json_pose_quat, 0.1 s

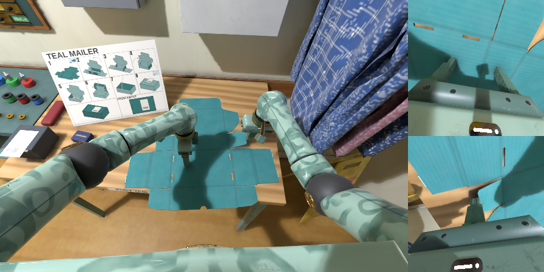R 530 -204 840, 10 13 -99, 2 99 14, 0. L 489 44 815, 0 1 -100, 100 -2 0, 88. Base. Camera 107 -5 1456, 58 -3 -81, -5 -100 0
{"right": {"position": [0.530, -0.204, 0.840], "rotation": [0.048, 0.012, 0.996, 0.068], "gripper": 0.000}, "left": {"position": [0.489, 0.044, 0.815], "rotation": [0.004, -0.715, -0.699, -0.005], "gripper": 0.088}, "base": [0.000, 0.000, 0.000]}

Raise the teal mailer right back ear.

{"right": {"position": [0.531, -0.188, 0.852], "rotation": [0.048, 0.008, 0.995, 0.081]}, "left": {"position": [0.489, 0.044, 0.805], "rotation": [-0.001, -0.714, -0.700, -0.006]}, "base": [0.000, 0.000, -0.001]}
